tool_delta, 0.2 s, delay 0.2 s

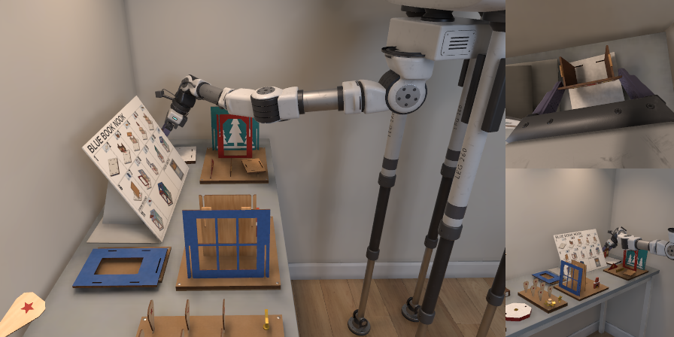R -334 519 1297, -57 82 -8, -11 1 99, 100. Base. Camera 588, 0 45 89, 100 0 0

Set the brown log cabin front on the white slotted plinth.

R494500508500500500490 B500500500
